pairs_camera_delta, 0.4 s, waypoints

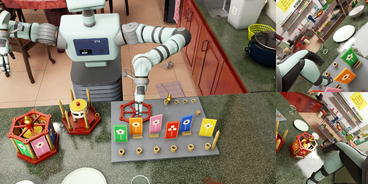R -575 -127 1137, 0 73 68, 8 68 -73, 81, tips 13 -10 103, 18 89 104, 3 90 105. L 3 76 1135, -1 74 67, 0 -67 74, 44, tips 13 -11 104, 18 -67 105, 4 -68 105. Base. Camera 1036, 0 -73 -68

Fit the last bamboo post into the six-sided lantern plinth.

R: position x=+0 y=+0 z=+0 | L: position x=+140 y=+24 z=-23 rotation rx=+0.6 ry=-13.7 rz=-13.1 grip=+1 thumb thumb_x=+0 thumb_y=-1 thumb_z=+0 index index_x=+0 index_y=+0 index_z=+0 middle middle_x=+0 middle_y=+0 middle_z=-1 | base forward=+0 left=+0 turn_left=+0.0
